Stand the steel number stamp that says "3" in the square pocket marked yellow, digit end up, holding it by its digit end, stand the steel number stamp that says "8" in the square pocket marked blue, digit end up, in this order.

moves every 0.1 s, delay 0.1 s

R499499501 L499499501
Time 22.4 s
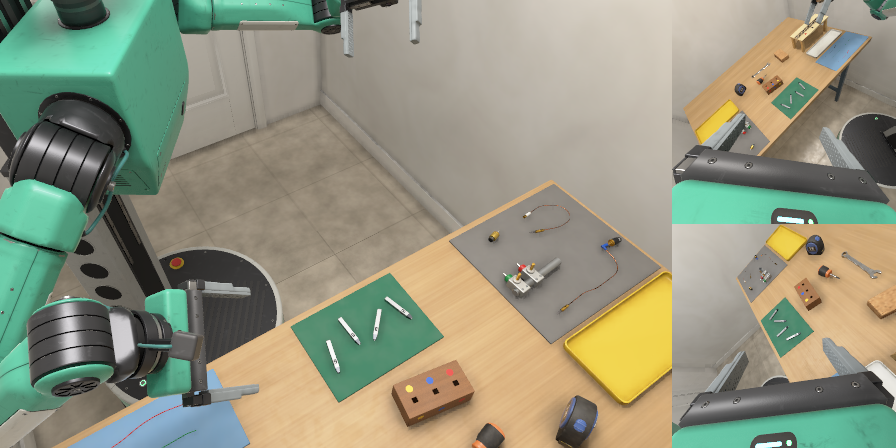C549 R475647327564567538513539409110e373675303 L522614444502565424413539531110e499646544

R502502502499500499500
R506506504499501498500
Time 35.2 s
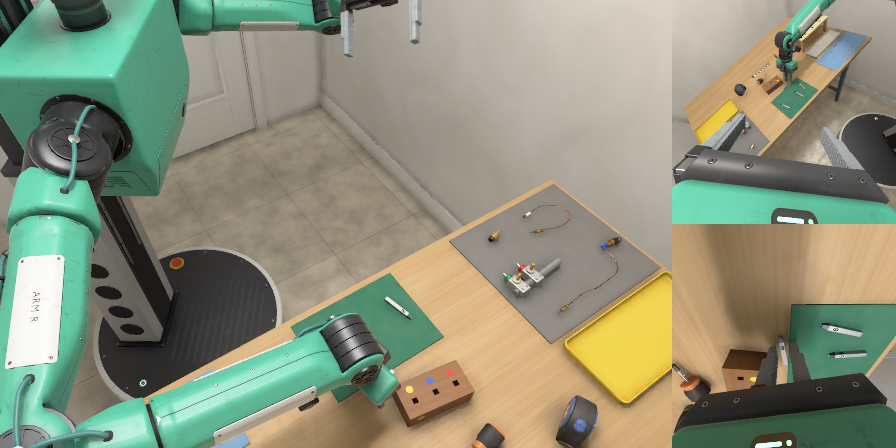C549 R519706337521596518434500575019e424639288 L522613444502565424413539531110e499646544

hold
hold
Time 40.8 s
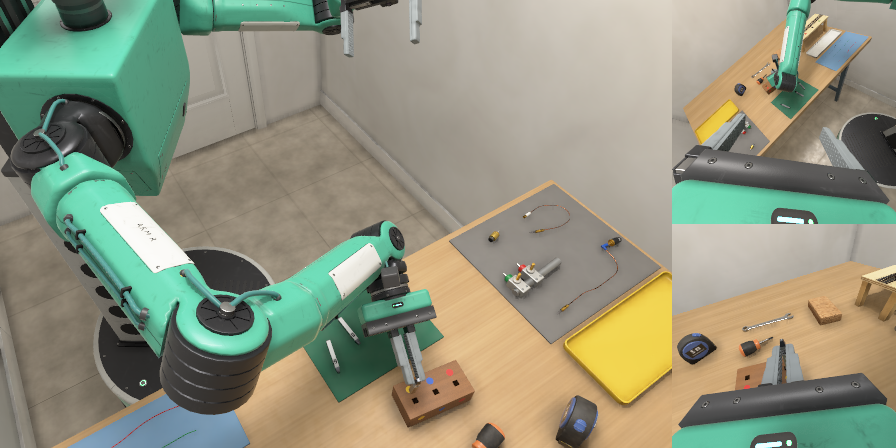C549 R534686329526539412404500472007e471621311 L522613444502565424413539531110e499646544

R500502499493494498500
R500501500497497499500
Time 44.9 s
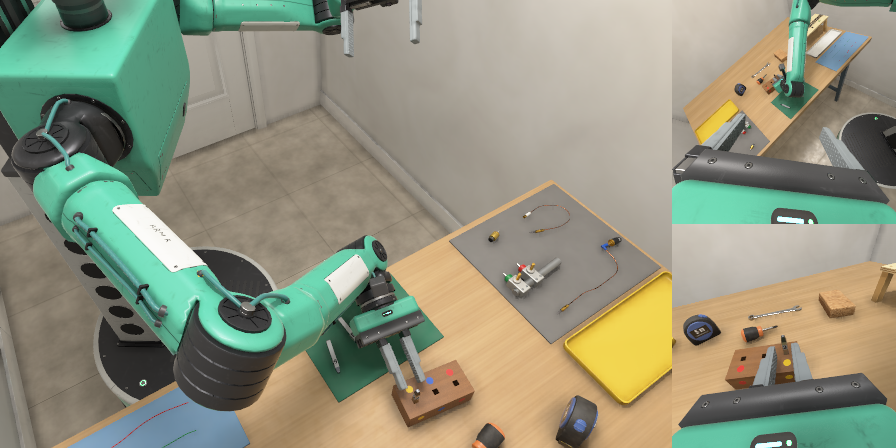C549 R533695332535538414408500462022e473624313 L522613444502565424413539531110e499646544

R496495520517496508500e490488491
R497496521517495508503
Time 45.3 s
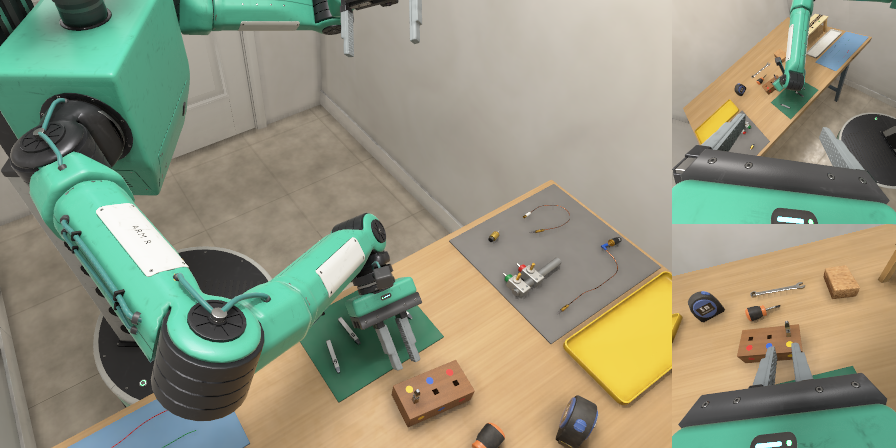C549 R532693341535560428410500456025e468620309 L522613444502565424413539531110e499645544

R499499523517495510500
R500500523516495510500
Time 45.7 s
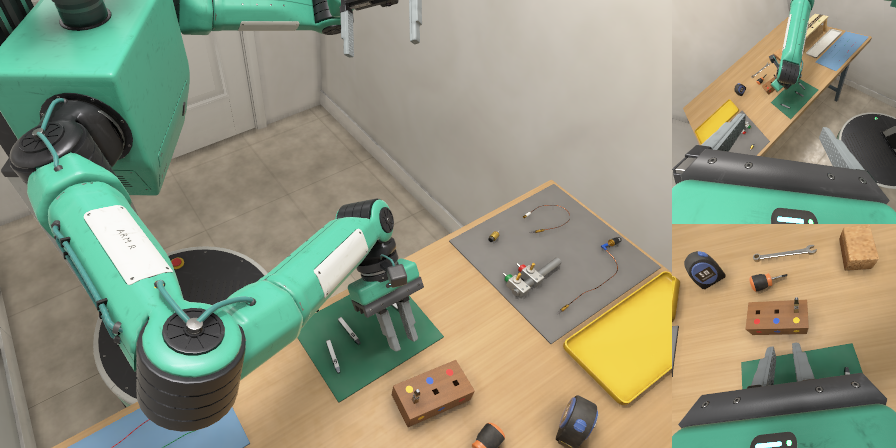C549 R532693349531578445413500450025e465619306 L522613444502565424413539531110e499646544

R501504522516495510500
R501504521516495510500
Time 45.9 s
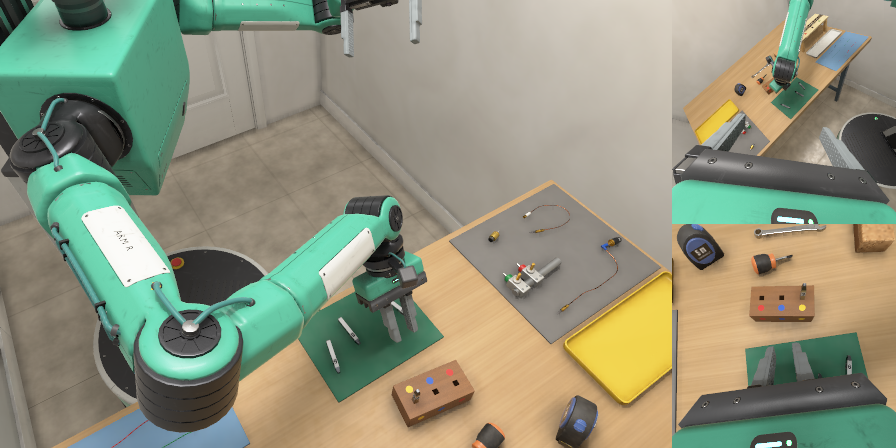C549 R532693353527586456415499447025e465620306 L522613444502565424413539531110e499645544

R502505520516495511500
R502505520516495511500
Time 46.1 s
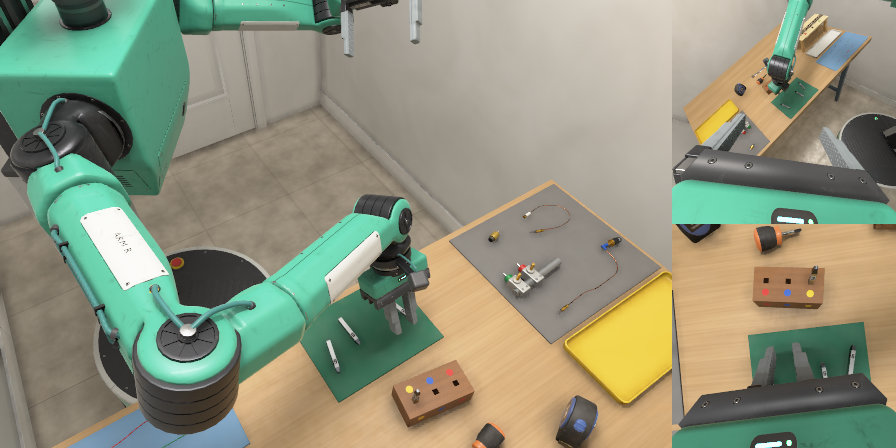C549 R533695359520593470418500443025e465620306 L522613444502565424413539531110e499645544

R502506519515495511500e506503505
R502507517515496512500
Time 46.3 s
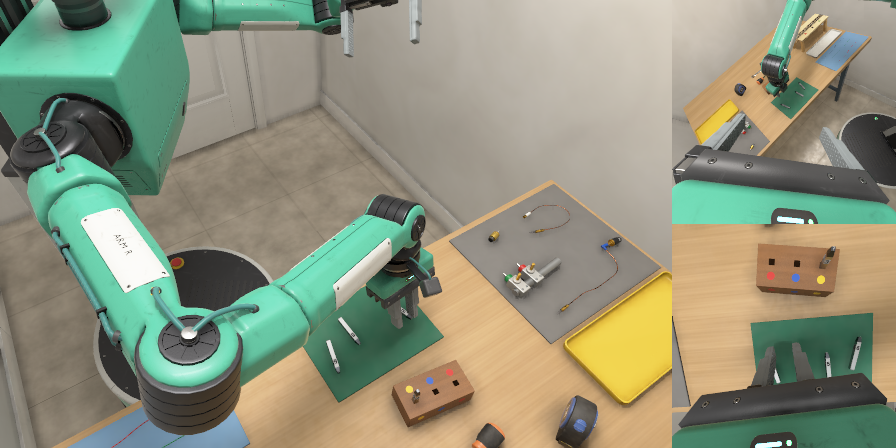C549 R534696362515597479419500441025e465622306 L522613444502565424413539531110e499645544

R503507515515496513500
R502508513515495512500
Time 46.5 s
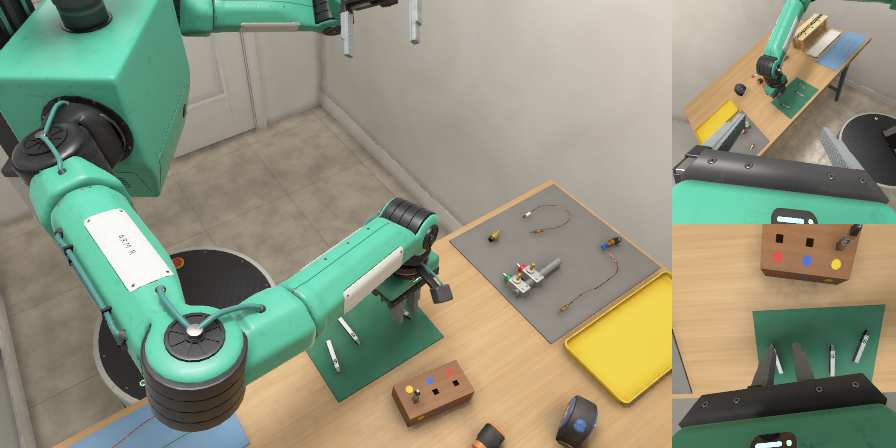C549 R534698367505600493422500438025e466622307 L522614444502565424413539531110e499646544

R501510511514495512500
R501510509514495513500
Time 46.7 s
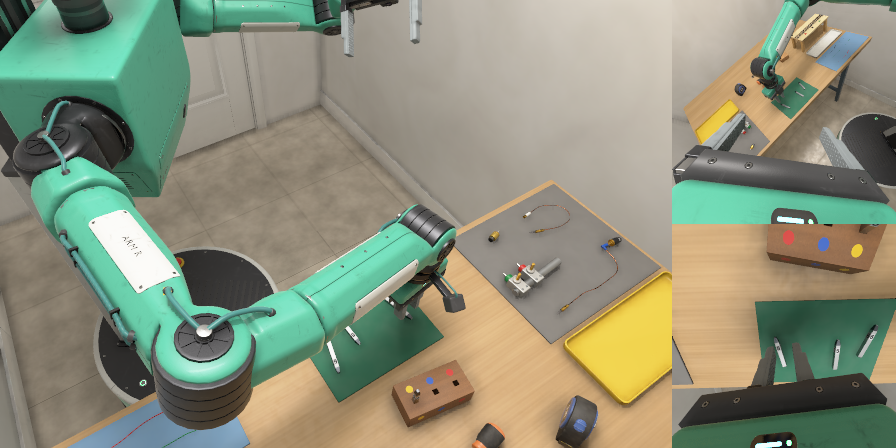C549 R535700370496600505424500435025e468625308 L522613444502565424413539531110e499646544

R500509507513496512500
R500508505511496510500
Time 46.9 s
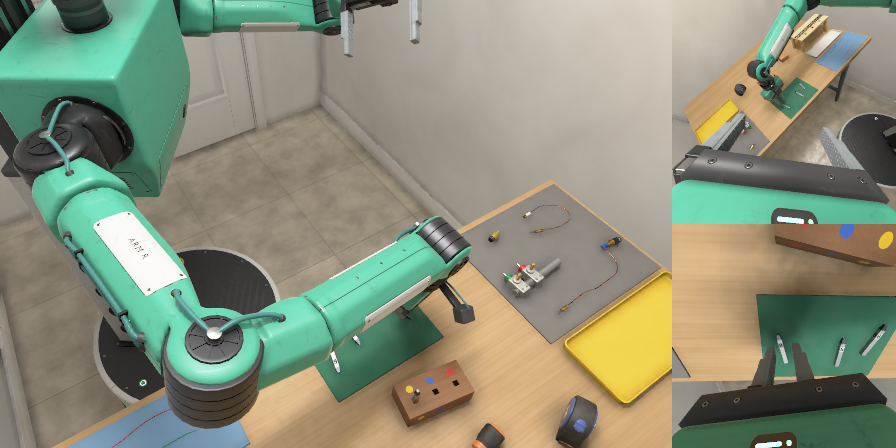C549 R536702371486598515427500432025e470628310 L522613444502565424413539531110e499646544

R499505503508497508500
R499503502505498505500
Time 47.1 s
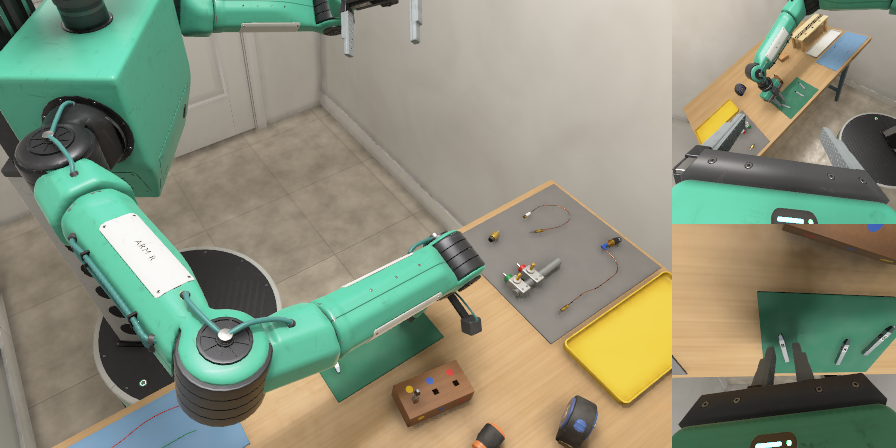C549 R536704372478595522429500430025e471631311 L522613444502565424413539531110e499646544

R499501501
hold
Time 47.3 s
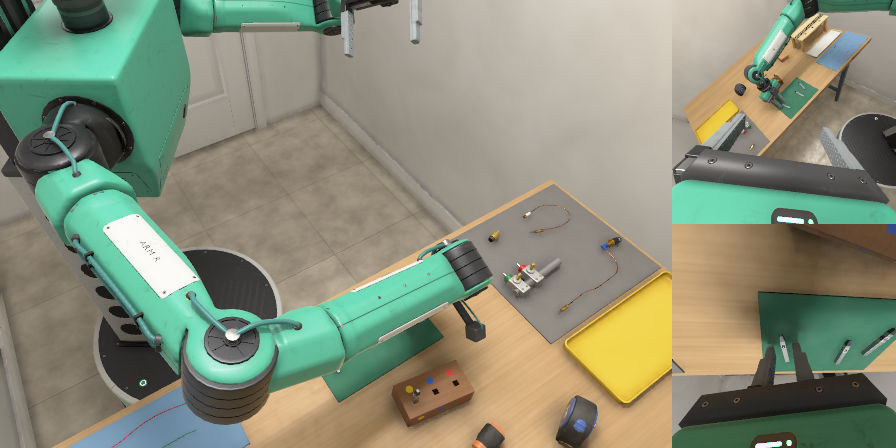C549 R536705373474593526430500429025e472632312 L522613444502565424413539531110e499646544

hold
R499500501
R499502502
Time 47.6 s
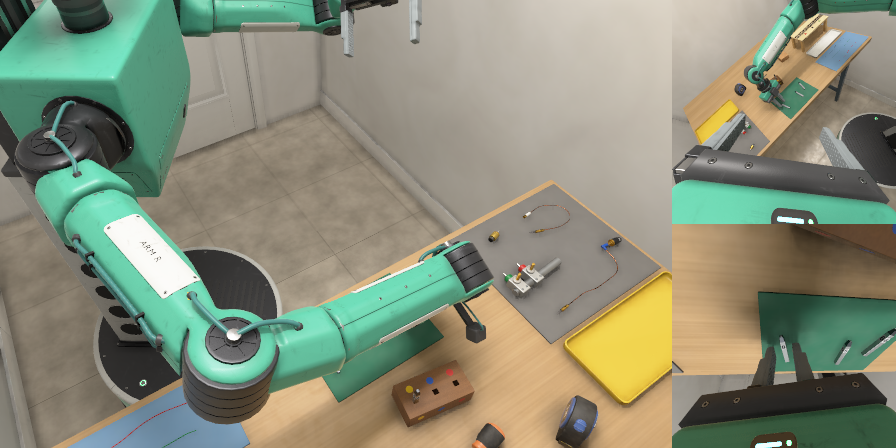C549 R536705373474593526430500428025e472632312 L522613444502565424413539531110e499646544

R498504502
R498505501
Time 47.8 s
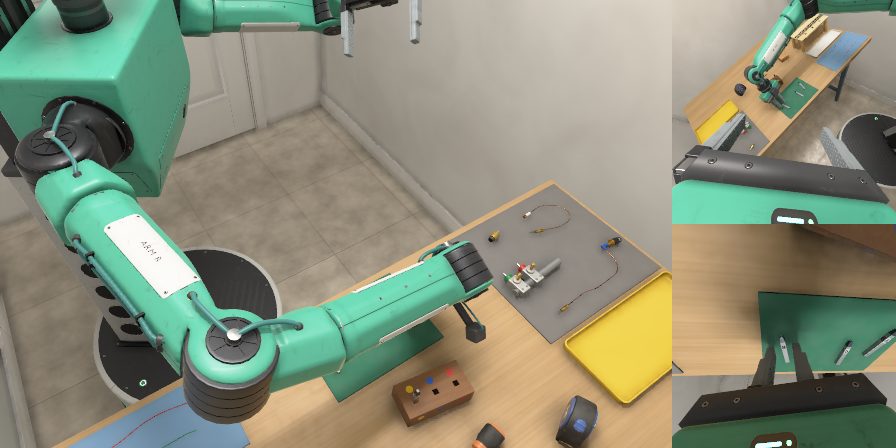C549 R536706373474593526430500429025e472632312 L522613444502565424413539531110e499646544

R499505501
R499504501
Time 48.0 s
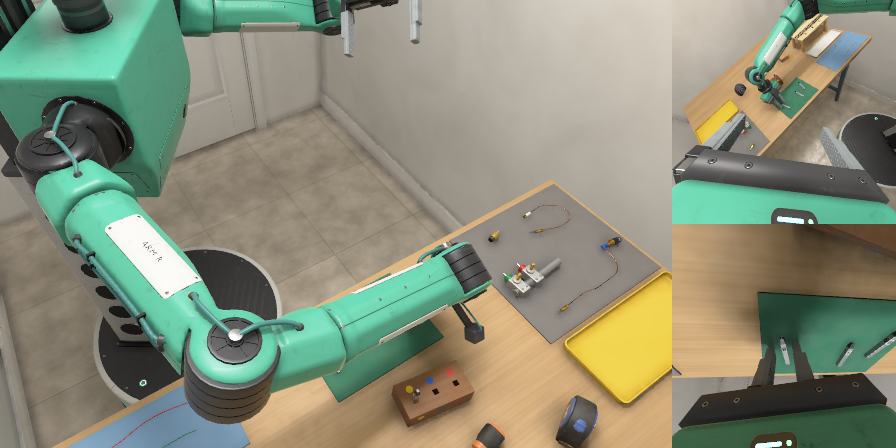C549 R536707373474593526430500429025e472633313 L522613444502565424413539531110e499646544

R499503501
R499502500
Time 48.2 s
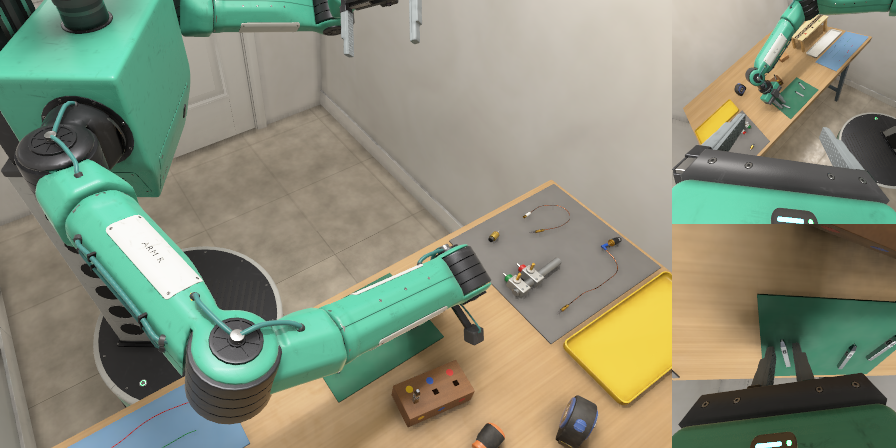C549 R536708373474593526430500429025e473634313 L522613444502565424413539531110e499646544

R499502500
R499499501
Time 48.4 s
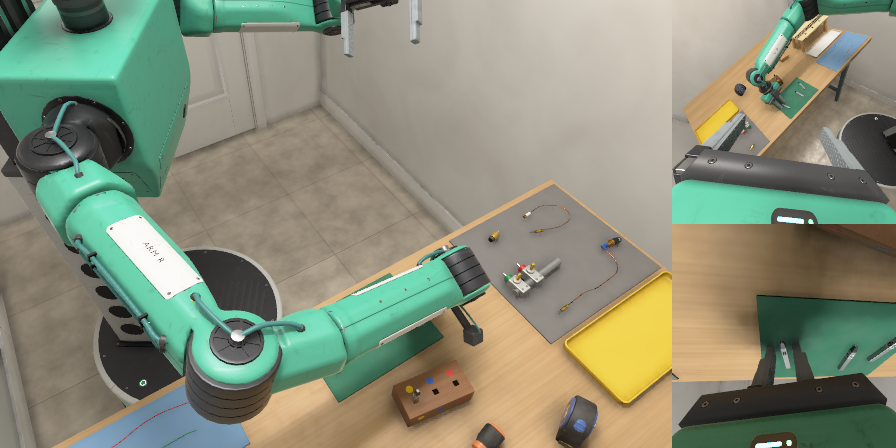C549 R536709373474593526430500428025e473634313 L522613444502565424413539531110e499646544

hold
hold
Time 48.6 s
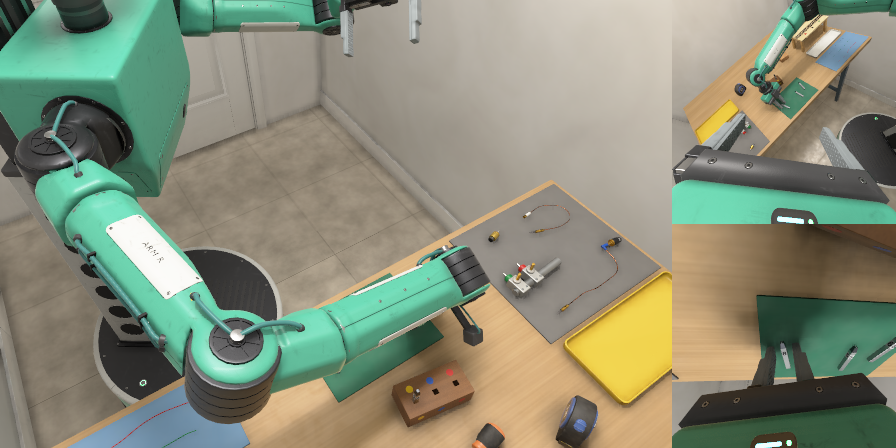C549 R536709373474593526430500429025e473634313 L522613444502565424413539531110e499646544

hold
hold
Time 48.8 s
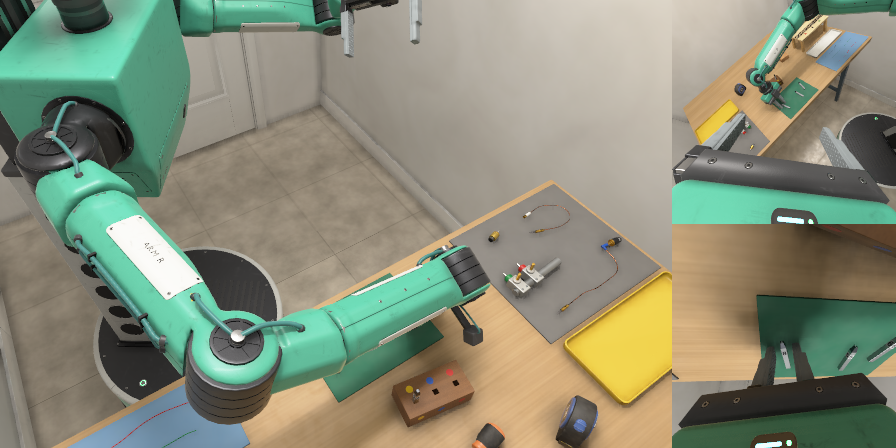C549 R536709373474593526430500429025e473634313 L522613444502565424413539531110e499646544

hold
R499499500500500500475
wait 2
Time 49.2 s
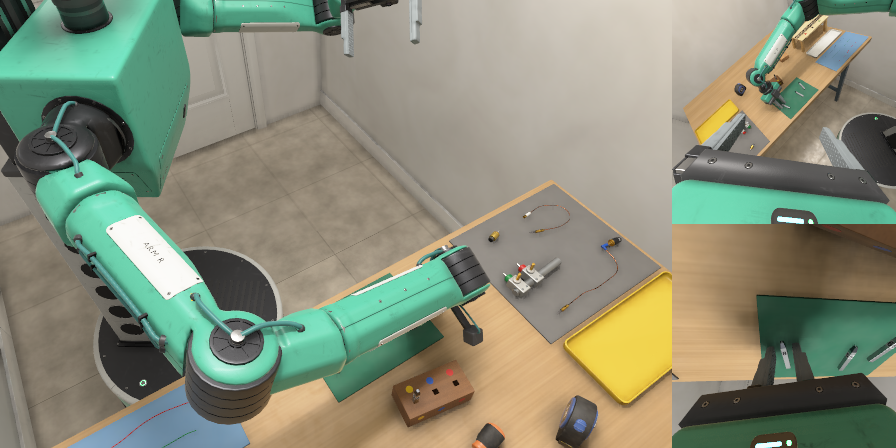C549 R536709373474593526430500429022e473634313 L522613444502565424413539531110e499646544

hold
hold
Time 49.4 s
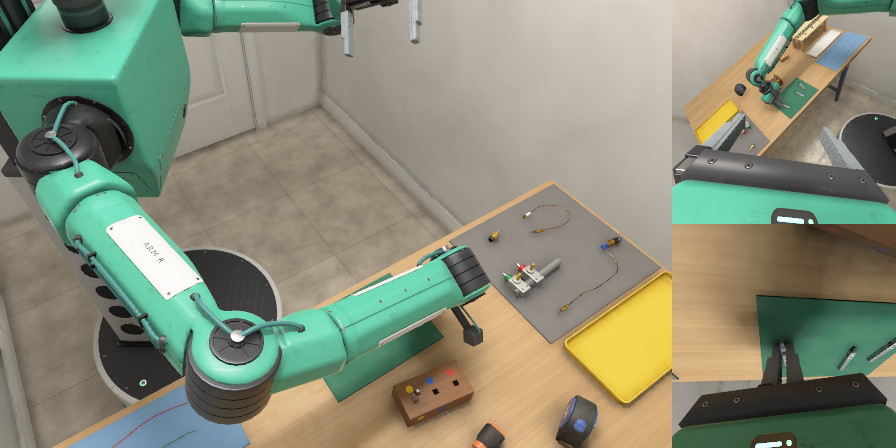C549 R536709373474593526430500429007e473634313 L522613444502565424413539531110e499646544

R499497500
R500494499499501499500
R500489497496502496500
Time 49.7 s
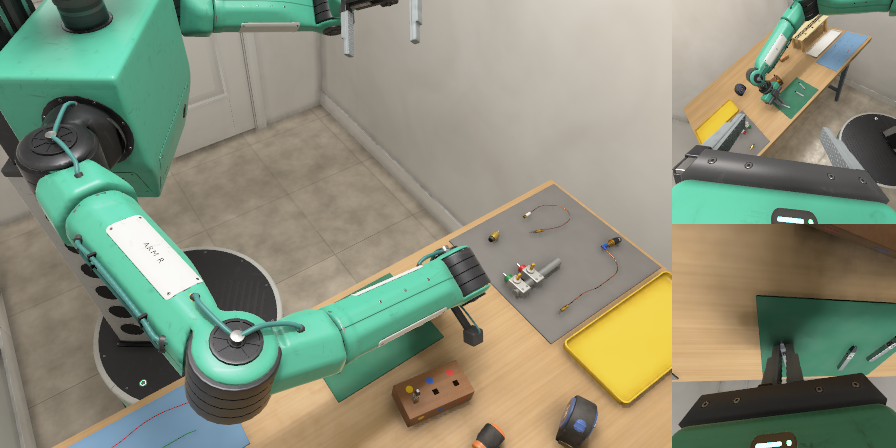C549 R536708373474593526430500429007e472634313 L522613444502565424413539531110e499646544

R501485493493502494500
R501481489490503491500
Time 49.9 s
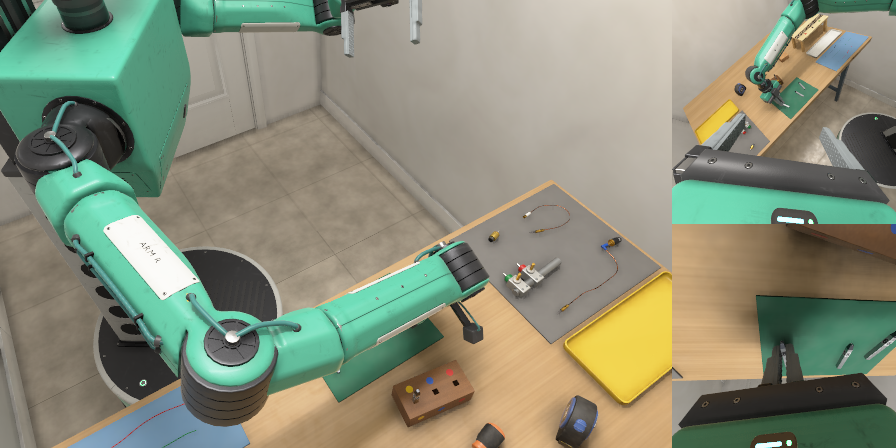C549 R536706372477595523429500430007e472632312 L522614444502565424413539531110e499646544

R502480486488504489500
R502481484487505488500
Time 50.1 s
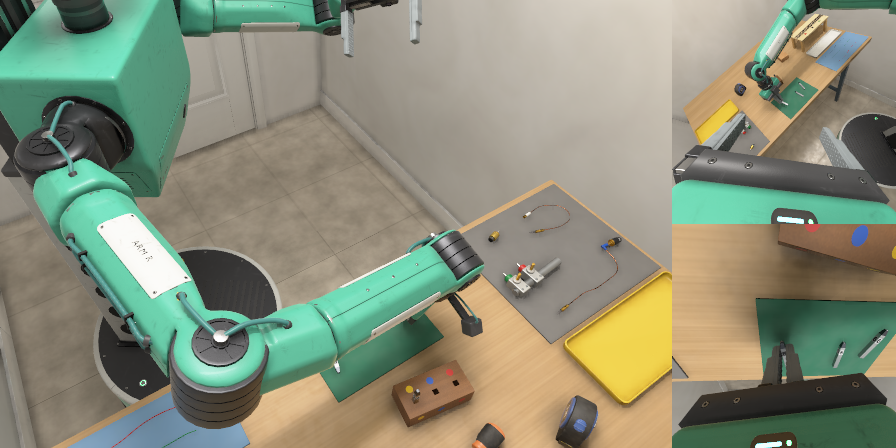C549 R536702369485597516427500432007e470629310 L522613444502565424413539531110e499646544

R503482483487505488500
R503482482487505488500
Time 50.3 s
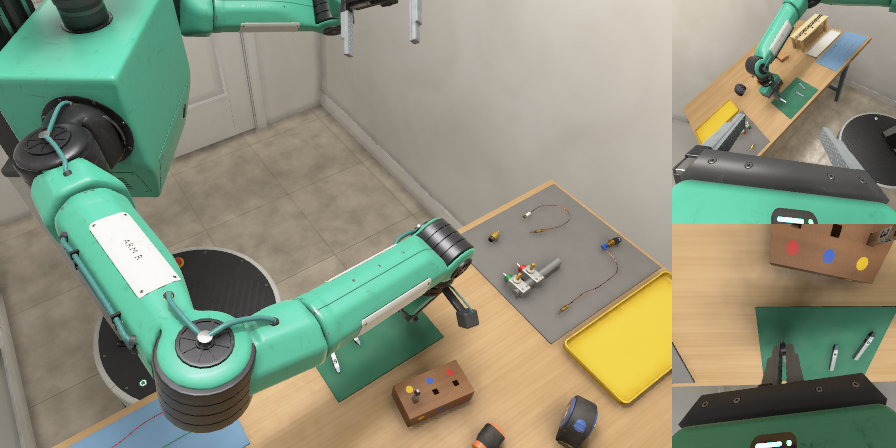C549 R537699367491599509425500434007e467626308 L522613444502565424413539531110e499646544

R503482481486504488500
R503484480485504489500
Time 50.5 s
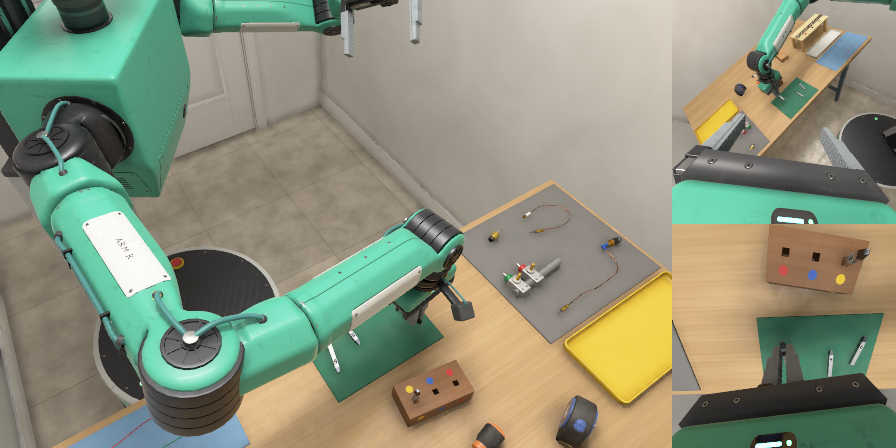C549 R538695361502600497422500437007e465623306 L522613444502565424413539531110e499646544

R503485481485505489500
R503487481485505489500
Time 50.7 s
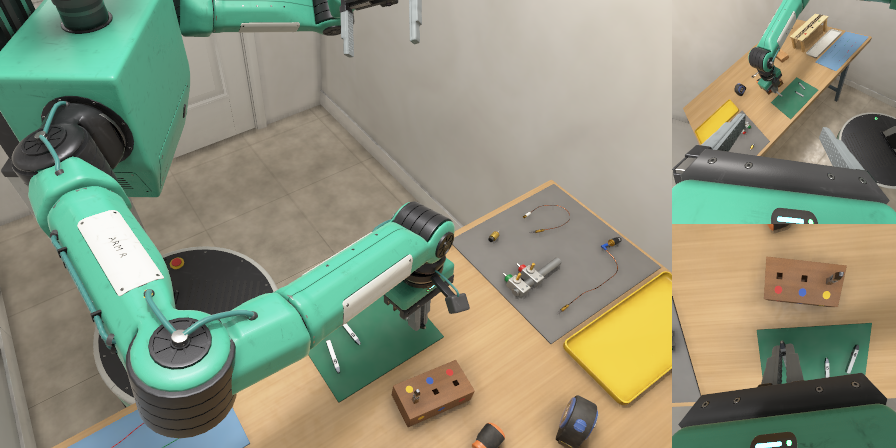C549 R539692357510599486420500440007e464621305 L522613444502565424413539531110e499646544

R503488480485504489500e499492500
R503489480485504489500e501492502
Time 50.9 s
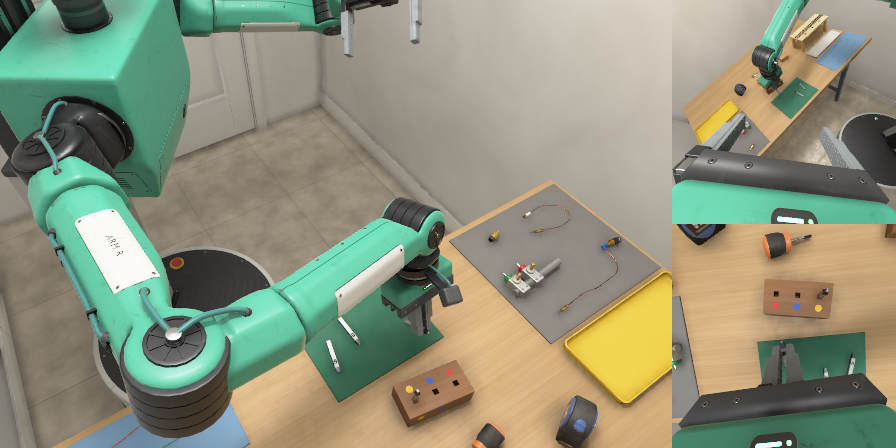C549 R539689353517595475418500443007e463619305 L522613444502565424413539531110e499646544

R503490480485505490500
R503492481484505490500
